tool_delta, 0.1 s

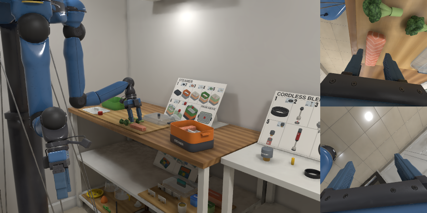R -289 446 793, 17 94 -30, 21 -33 -92, 94. L -144 467 1677, 22 94 -26, 76 0 65, 49. Base. Camera 530, 0 22 97, 100 0 0

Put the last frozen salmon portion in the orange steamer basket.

R500500500 L506500525500500500507 B500500500
